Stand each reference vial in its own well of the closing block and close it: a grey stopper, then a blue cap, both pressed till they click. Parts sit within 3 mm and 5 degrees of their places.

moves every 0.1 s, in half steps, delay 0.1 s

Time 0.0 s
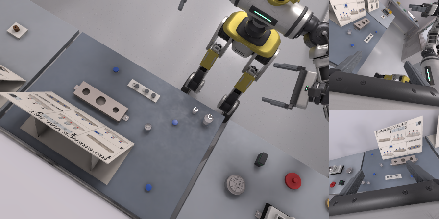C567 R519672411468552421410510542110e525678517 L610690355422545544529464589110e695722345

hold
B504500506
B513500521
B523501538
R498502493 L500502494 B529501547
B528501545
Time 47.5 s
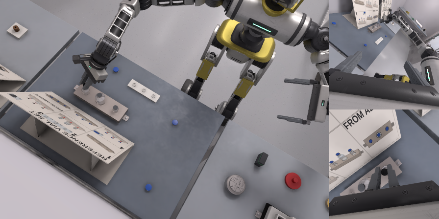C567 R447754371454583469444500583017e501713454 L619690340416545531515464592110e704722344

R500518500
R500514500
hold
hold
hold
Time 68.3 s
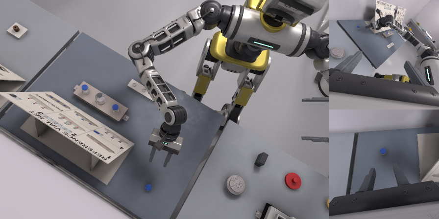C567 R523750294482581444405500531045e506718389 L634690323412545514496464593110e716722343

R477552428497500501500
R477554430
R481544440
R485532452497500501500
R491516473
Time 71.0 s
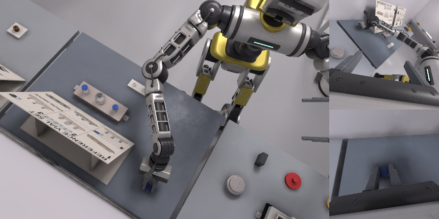C567 R517770274481580443405500531024e517724377 L634690322412545514496464593110e716722343

R509460546500510500500
R506450570500516500500
R496446588501520498500
R472456594501520498500
R449470594503520499500
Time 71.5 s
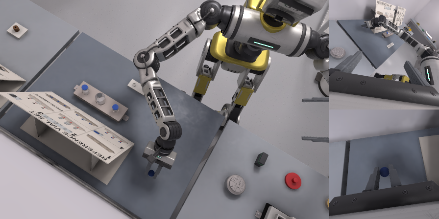C567 R517757291474579445410501543024e506721391 L634690322412545514496464593110e716722343

R438478595503520499500
R437482596502522501500
R437484596502522501500
R435484596500520500500
R435484596501520498500
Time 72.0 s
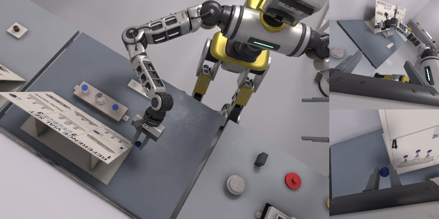C567 R501751317464579451420500560024e495715414 L634690322412545514496464593110e716722343

R435484596501522498500
R435484596502522501500
R435486596502520501500
R437486596500520500500
R438486595500520500500
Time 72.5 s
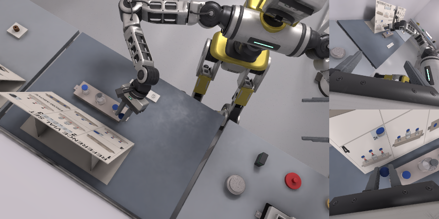C567 R483747343455579459433500574024e493701439 L634690322412545514496464593110e716722343

R436490594501522498500
R439498591501520498500e523452570
R460506564500514500500e519468547
R480510531500508500500e509486522
R492510510
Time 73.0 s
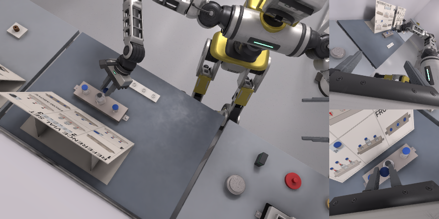C567 R469746365449580467446501584024e498690454 L634690323412545514496464593110e716722343

hold
hold
hold
R483506489
R465510479
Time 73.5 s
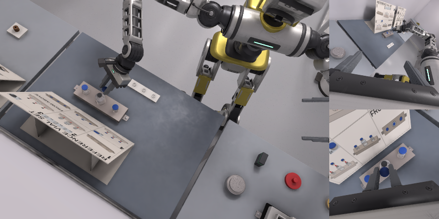C567 R466748364449580468447500585024e497690453 L634690323412545514496464593110e716722343

R471514481
R486512491
R497506497
R498502499
hold
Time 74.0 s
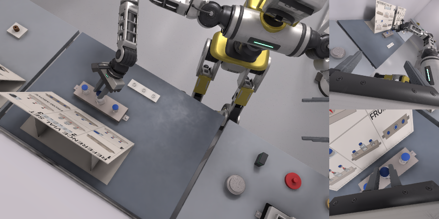C567 R463750362449580467447501585024e496693451 L634690322412545514496464593110e716722343

hold
R500504500
R500508500
R500514500
R500518500
R500522500
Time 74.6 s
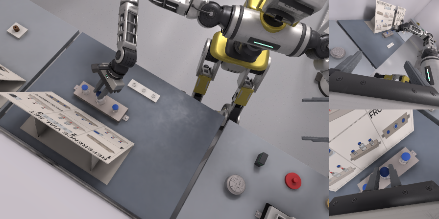C567 R463752362449580467447501585024e496693450 L634690322412545514496464593110e716722343

R502524501
R502526501
hold
hold
R500512500
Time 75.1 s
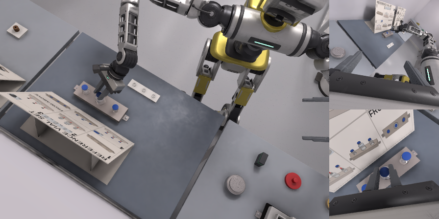C567 R463753362448578466447501585024e496693450 L634690323412545514496464593110e716722343

R500502500503500497513
R500500500
hold
hold
R504492501
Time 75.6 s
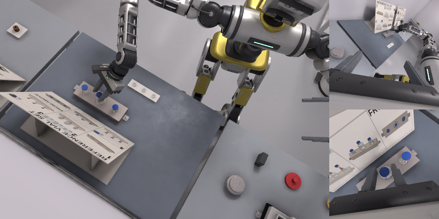C567 R463752362449580468447500585037e496693450 L634690322412545514496464593110e716722343

R524460515501500498500
R548428532503500497513
R563422542504500495500
R566436541
R542462526
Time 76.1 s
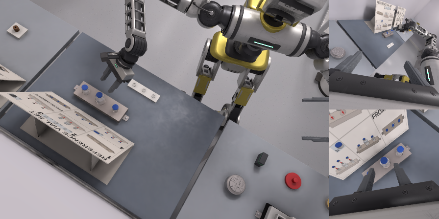C567 R477736370451581469447500585050e500687459 L634690323412545514496464593110e716722343

hold
hold
R500502500501500498500
hold
hold
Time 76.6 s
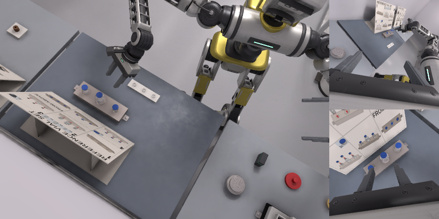C567 R477735371452582469447500585050e501686460 L634690322412545514496464593110e716722343

hold
hold
hold
hold
hold
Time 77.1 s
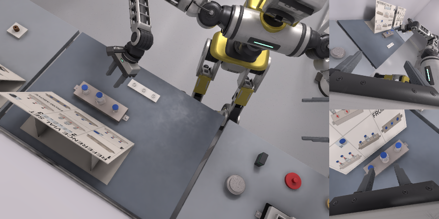C567 R477735371452582469447500585050e501686460 L634690322412545514496464593110e716722343

hold
hold
hold
hold
hold
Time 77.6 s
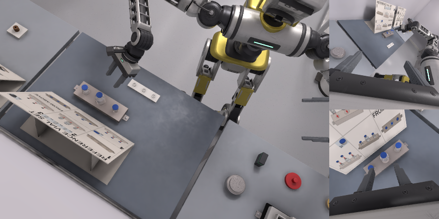C567 R477735371452582469447500585050e501686460 L634690322412545514496464593110e716722343

done
